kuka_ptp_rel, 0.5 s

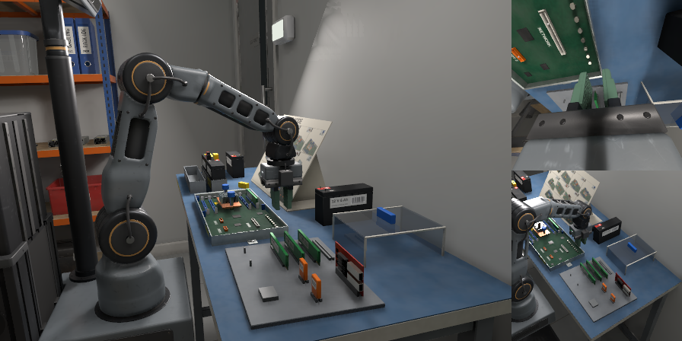R joints -13 6 112 0 62 103, 434 84 79, 0 0 -100, 100 -1 0, 20. Torso joints 402. Base. Camera 152 -783 362, 24 95 -21, 97 -25 -3

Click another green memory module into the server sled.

PTP_REL {A1 17.79, A2 0.31, A3 -0.23, A4 -0.14, A5 -0.35, A6 -17.21}
